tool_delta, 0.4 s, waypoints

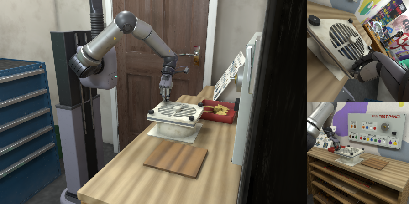R 66 355 1069, 0 100 0, -32 0 -95, 10, tips 14 28 103, 19 46 103, 6 57 106, -9 37 47. Base. Camera 463, 0 33 94, 100 0 0

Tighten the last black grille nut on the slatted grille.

R493499474500500490544t499474501i500529502m500522499r501498505 B500500500
